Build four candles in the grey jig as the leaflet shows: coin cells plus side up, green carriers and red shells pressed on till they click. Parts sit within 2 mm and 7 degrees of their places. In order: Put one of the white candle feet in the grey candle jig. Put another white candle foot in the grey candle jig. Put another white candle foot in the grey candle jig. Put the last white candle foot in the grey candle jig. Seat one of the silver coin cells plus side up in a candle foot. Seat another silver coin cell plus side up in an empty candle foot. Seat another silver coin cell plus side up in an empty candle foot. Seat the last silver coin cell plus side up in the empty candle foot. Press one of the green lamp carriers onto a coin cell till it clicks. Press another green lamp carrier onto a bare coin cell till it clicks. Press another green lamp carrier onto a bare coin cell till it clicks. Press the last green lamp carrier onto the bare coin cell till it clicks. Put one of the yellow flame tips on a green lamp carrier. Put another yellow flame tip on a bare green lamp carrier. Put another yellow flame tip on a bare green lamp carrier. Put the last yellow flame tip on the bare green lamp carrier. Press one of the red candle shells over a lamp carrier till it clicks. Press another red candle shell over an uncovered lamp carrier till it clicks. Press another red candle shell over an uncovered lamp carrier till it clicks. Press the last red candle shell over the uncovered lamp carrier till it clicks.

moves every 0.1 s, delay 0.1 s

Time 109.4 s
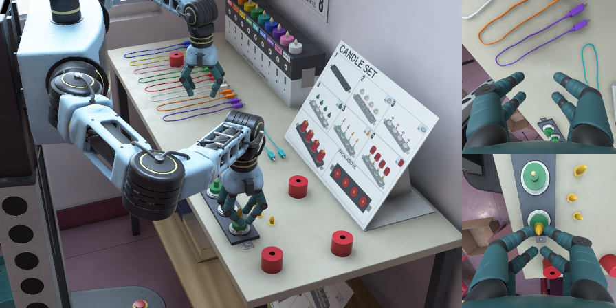C533 R506730548500600500596500529015t518485631i519516631m481510629r481490629e467661483 L480718669500600500600500490044t519530631i519470631m481470631r481530631e425658722

Rt500499500m500505501r500495501
R499498500500499500500t500499500m500505502r500495502
R499489500500494499500
R502478501500488499500m500503501
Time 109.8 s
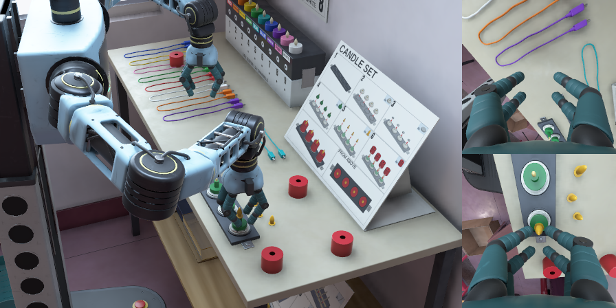C533 R506729548500600500595500530017t518483631i519516631m481515631r481485631e466661483 L480718669500600500600500490044t519530631i519470631m481470631r481530631e425658722

R509466504500484500500r500498500e506488503
R519463508500482500500r500499500e514486510
R532480514500481500500r500499500
R541504518500481500500
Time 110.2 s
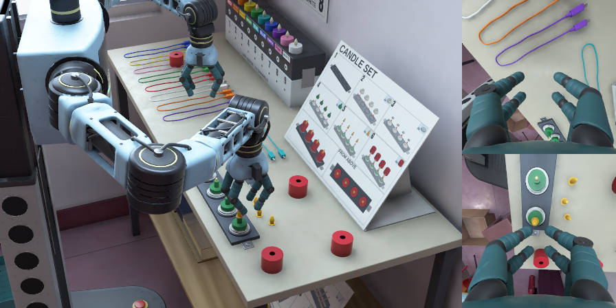C533 R511719550501600500588499547017t518483631i519517631m481517631r481483631e470658485 L480718669500600500600500490044t519530631i519470631m481470631r481530631e425658722

R543526519500481500500
R538537517500481500500
R529538513500481499500
R519534508500482499500
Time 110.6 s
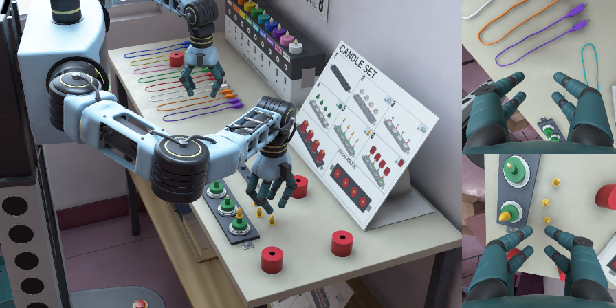C533 R523728555499600500576501565017t518483631i519517631m481517631r481483631e478661495 L481718669500600500600500490044t519530631i519470631m481470631r481530631e425658722

R510523504500487499500
hold
hold
hold
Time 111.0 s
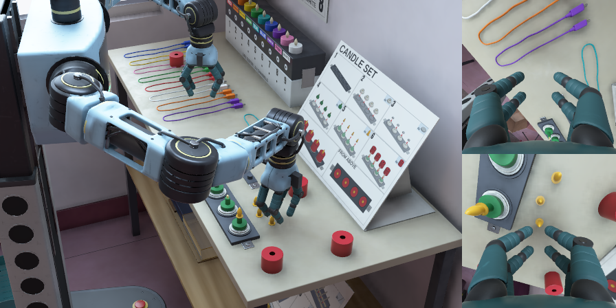C533 R526734556500600500569500573017t518483631i519517631m481517631r481483631e480664497 L480718669500600500600500490044t519530631i519470631m481470631r481530631e425658722

hold
hold
R500509500
R500518500
R500521500
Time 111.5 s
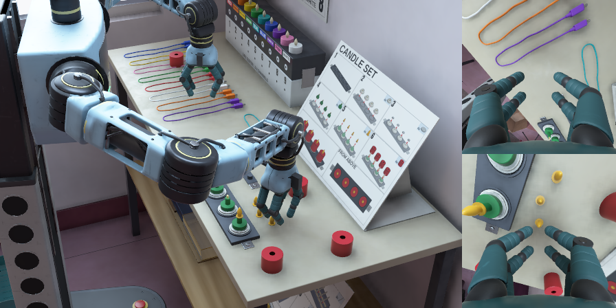C533 R526736557500600500568500573017t518483631i519517631m481517631r481483631e480665498 L480718669500600500600500490044t519530631i519470631m481470631r481530631e425658722

R500517500t500505500i500495500m500495500r500504500
R499511500
R499506500t500505500i500495500r500504500
Rt500504500i500496500m500496500r500504500
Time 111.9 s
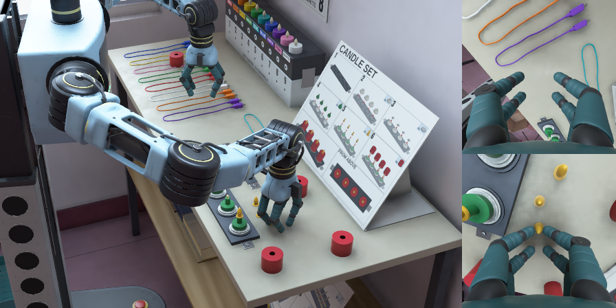C533 R527741557500600500568500573009t518488631i519513631m481513631r481487631e480667498 L480718669500600500600500490044t519530631i519470631m481470631r481530631e425658722

Rt500502499i500497499m500497499r500502499
Rt500504498i500492496m500493497r500506497
R499499500500499499500t500505498i500491496m500493497r500507497
R496491501500493499500t500505498
R492482503500486499500t500506498i500491497m500496499r500504499
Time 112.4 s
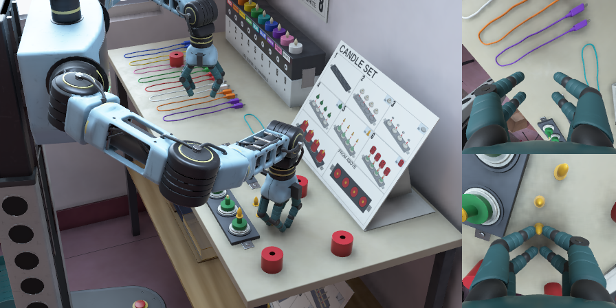C533 R526741557500600500568500573007t518489631i519511631m481506629r481492629e480666498 L481718669500600500600500490044t519530631i519470631m481470631r481530631e425658722

R483472507500481500500
R474466512500478500500e497485492
R464464516500477500500i500490496m500497498e498484494
R458465519500477500500
